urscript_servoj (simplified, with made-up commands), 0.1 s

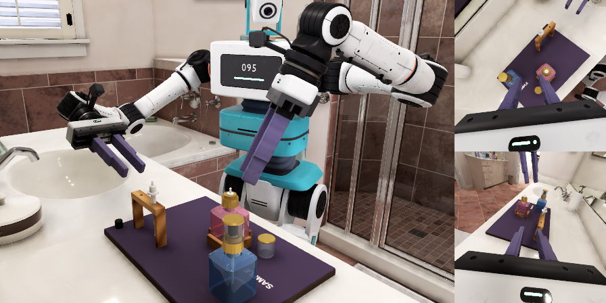R joints 52 27 -33 77 -80 71 -60, 586 -40 1012, 15 91 -40, 99 -13 6, 33. L joints 93 48 -71 77 -85 87 -28, 602 262 1075, 30 -32 -90, -83 -55 -8, 46. Torso joints 357. Base. Camera 1109 541 1295, -80 -51 -31, -54 84 1
right: servoj([0.9013, 0.4761, -0.5795, 1.3413, -1.3906, 1.2472, -1.0423])
right: rq_move(189)
left: servoj([1.6303, 0.8412, -1.2439, 1.3400, -1.4816, 1.5131, -0.4858])
left: rq_move(163)
set_torso([0.357])
set_base([0.000, 0.000, 0.0000])

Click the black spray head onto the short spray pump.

right: servoj([0.9520, 0.4158, -0.6395, 1.1934, -1.4695, 1.2077, -1.0316])
left: servoj([1.5852, 0.9463, -1.2323, 1.4110, -1.4532, 1.3693, -0.4516])
set_torso([0.358])
